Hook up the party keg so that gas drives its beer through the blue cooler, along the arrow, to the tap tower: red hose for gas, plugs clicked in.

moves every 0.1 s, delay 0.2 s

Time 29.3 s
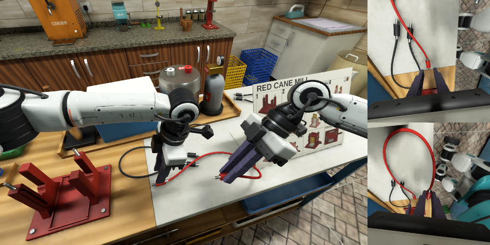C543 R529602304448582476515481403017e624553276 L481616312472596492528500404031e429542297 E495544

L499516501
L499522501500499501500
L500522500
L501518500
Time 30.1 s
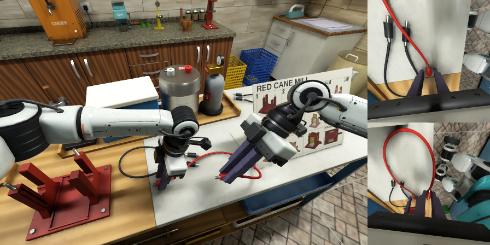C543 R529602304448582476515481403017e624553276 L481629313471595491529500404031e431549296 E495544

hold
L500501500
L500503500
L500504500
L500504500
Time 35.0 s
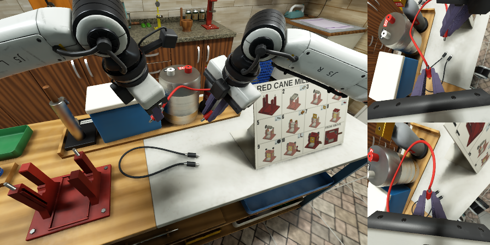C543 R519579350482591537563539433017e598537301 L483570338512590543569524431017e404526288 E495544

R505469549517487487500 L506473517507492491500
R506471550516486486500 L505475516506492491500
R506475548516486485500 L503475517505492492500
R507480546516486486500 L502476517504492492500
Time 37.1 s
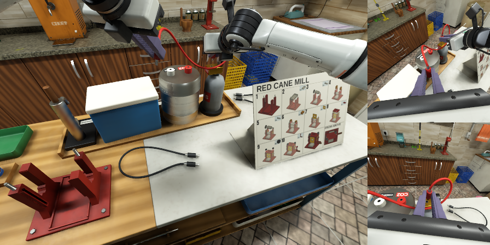C543 R528559407493552585600500509017e592532304 L484541361524572565593501464017e405522287 E495544

R500505501
R499505501
R499505501e501499499
R500505501
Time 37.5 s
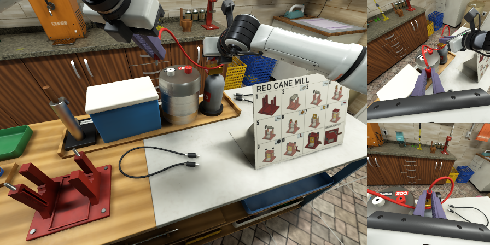C543 R528562408493552585600500509017e592533304 L484541361524572565593501464017e405522287 E495544

R500505500
R500506500
R500506500
R500505500
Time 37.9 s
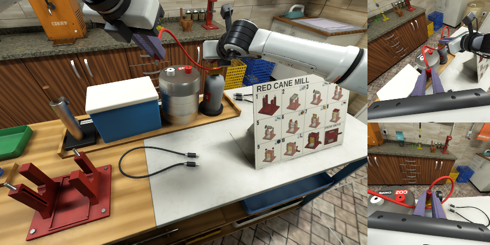C543 R528564408493552585600500509017e592534304 L484541361524572565593501464017e405522287 E495544

R500507500
R500508500
R500510500
R500511501 L500500501
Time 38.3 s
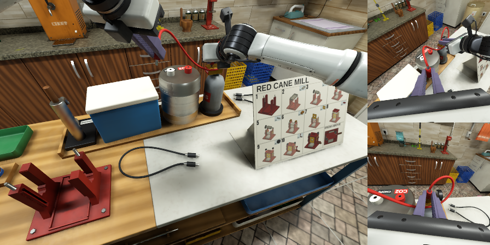C543 R528565408493551586600500508017e592535304 L484541361524572565593501464017e405522287 E495544

R500511501
R500513501
R500515501
R500517501
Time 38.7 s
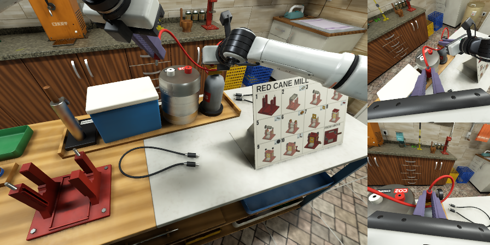C543 R528567408493550586600500508017e592536304 L484541361524572565593501464017e405522287 E495544

R500519501
R500518501
R500518501
hold
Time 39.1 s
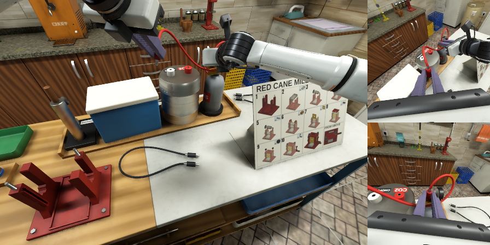C543 R528568408493549587600500509017e592537304 L484541361524572565593501464017e405522288 E495544

hold
R500513501
R500508501
R500503500
R500499500498500500500
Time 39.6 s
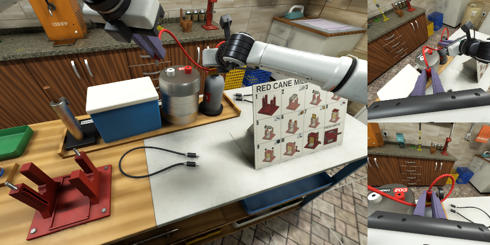C543 R528568408493550586600500509017e592536304 L484541361524572565593501464017e405522287 E495544

R500498500
hold
hold
hold
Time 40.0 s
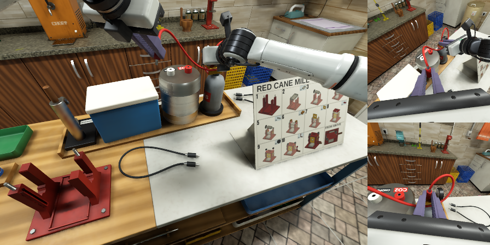C543 R528567408493552585600500509017e592536304 L484541361524572565593501464017e405521287 E495544

R500498500500500500513
hold
hold
hold
R500501499
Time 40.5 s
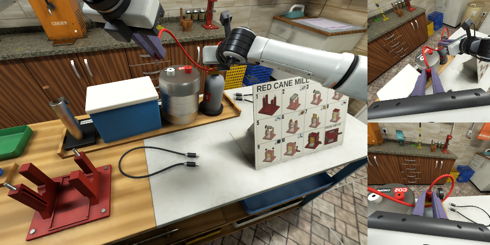C543 R528567408493551585600500509030e592536304 L484541361524572565593501464017e405521287 E495544

R500500498
R501497495
R501492490
R501489484
R502485478e513489493
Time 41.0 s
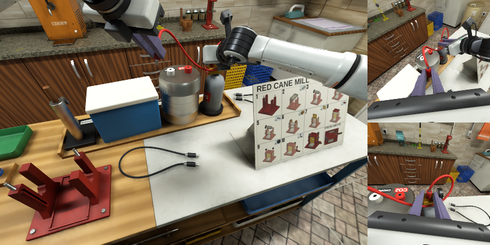C543 R528566406493552585600500508030e593535303 L484541361524572565593501464017e405522287 E495544

R502482473
R502480471
R503481469499499500503 L501501500
R505483466496497500500 L505505503499499500500
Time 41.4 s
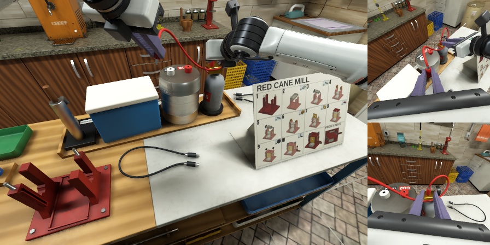C543 R529558396493551586600500509030e599530300 L484541361524572565593501464017e405521287 E495544

R507486462493494499500 L510510506497498500500
R509489458490491498500 L518514513497496499500
R512492456486488496500 L526517521499495497500
R515494457484486494500e520486480 L531514530503494495500
